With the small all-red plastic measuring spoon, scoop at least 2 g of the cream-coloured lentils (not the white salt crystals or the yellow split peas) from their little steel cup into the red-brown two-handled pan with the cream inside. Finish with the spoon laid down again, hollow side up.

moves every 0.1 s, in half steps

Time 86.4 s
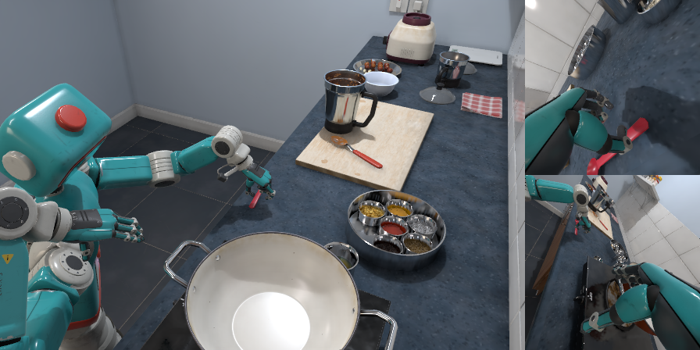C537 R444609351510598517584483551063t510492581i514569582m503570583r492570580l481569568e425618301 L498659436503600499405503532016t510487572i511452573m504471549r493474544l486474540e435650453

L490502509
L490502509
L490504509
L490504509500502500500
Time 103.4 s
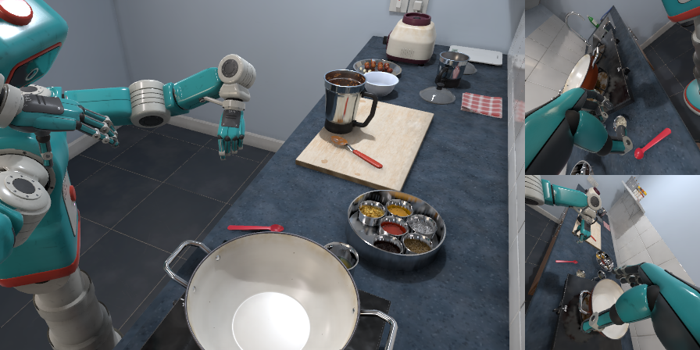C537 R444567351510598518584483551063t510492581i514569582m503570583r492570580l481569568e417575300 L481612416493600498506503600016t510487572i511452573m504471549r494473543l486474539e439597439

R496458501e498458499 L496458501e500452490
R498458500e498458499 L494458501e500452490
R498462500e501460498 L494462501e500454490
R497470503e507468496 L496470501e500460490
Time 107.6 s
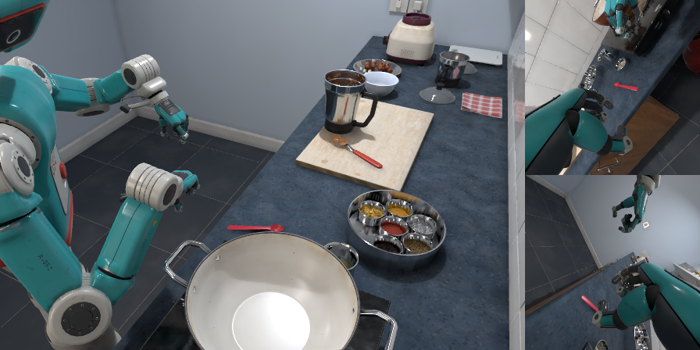C537 R462627397511597522513476596016t510513572i511549573m504529549r493527544l486526539e432628338 L451619438500600499414500551016t510487572i511452573m504471549r494473543l486474539e394608469

R525576552482498502500
R539572544484498504500
R547564540487498505500
R552556537489496507500
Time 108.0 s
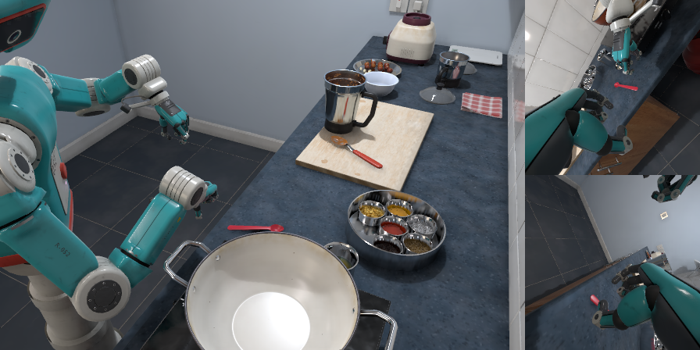C537 R469643408507599511512489599016t510513572i511549573m504529549r493527544l486526539e436628347 L451619438500600499414500552016t510487572i511452573m504471549r494473543l486474539e394608469

R553548533491496506500
R552542527493496506500e546470536
R549536523493498506500e550462529
R547528516495500503500
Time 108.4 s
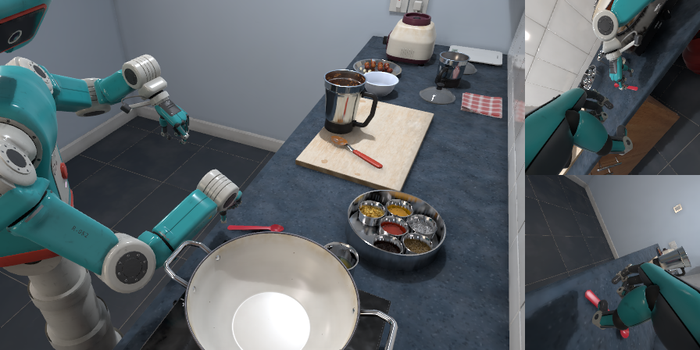C537 R480652414502600505509495599016t510513572i511549573m504529549r493527544l486526539e445622355 L451620438500600499414500552016t510487572i511452573m504471549r494473543l486474539e394608469

R538522512497500503500
R522514507499498502500
R511506502
hold
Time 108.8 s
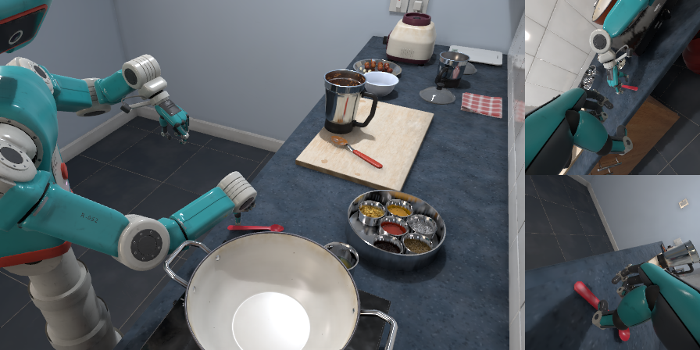C537 R487656416500600503508497600016t510513572i511549573m504529549r493527544l486526539e449618361 L451619438500600499414500552016t510487572i511452573m504471549r494473543l486474539e394608469

R499500496
hold
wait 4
R499498494 L499500496
hold
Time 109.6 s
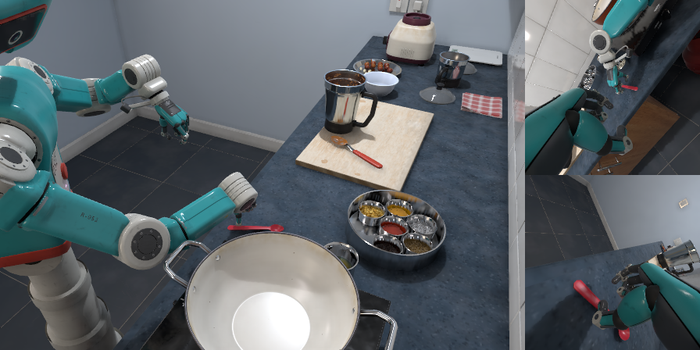C537 R487656416501600503508497600016t510513572i511549573m504529549r493527544l486526539e449618361 L451620438500600499414500552016t510487572i511452573m504471549r494473543l486474539e394608469

hold
L497498497
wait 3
R497504497
R497508497500502500500
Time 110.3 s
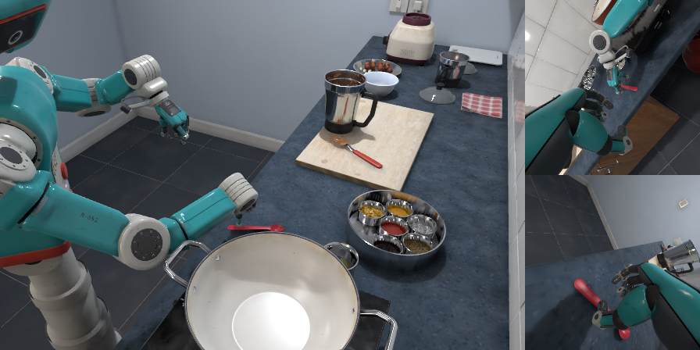C537 R487657416501600503508497600016t510513572i511549573m504529549r493527544l486526539e449618361 L451620438500600499414500552016t510487572i511452573m504471549r494473543l486474539e395608469

R497510497
R497510497
R497510497
R497510497
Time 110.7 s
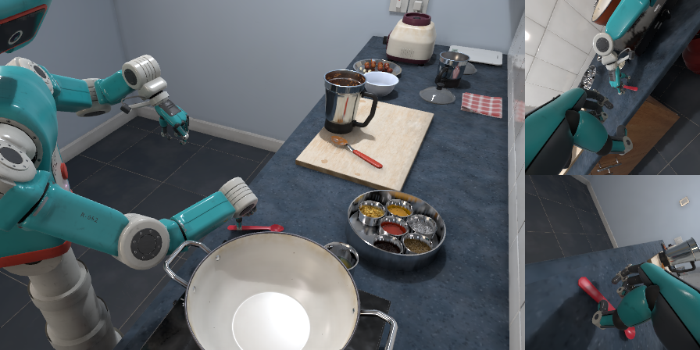C537 R487659416500600503509497600016t510513572i511549573m504529549r493527544l486526539e448618361 L451620438500600499414500552016t510487572i511452573m504471549r494473543l486474539e395608469

R497508497500502500500
R497508497
R497510497
R497510497
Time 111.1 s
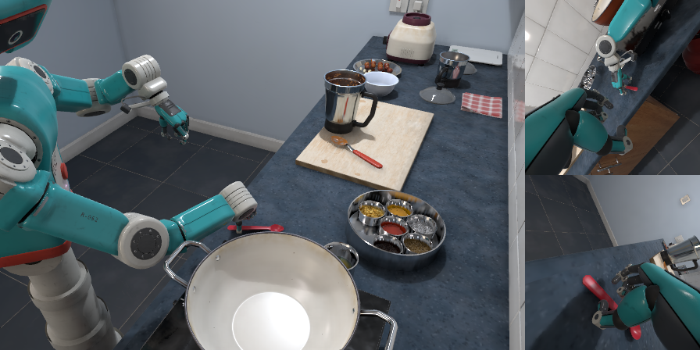C537 R487662416500600502510498599016t510513572i511549573m504529549r493527544l486526539e448619362 L451620438500600499414500552016t510487572i511452573m504471549r494473543l486474539e395608469

R498508499
R498508499
R497508497
R497508497
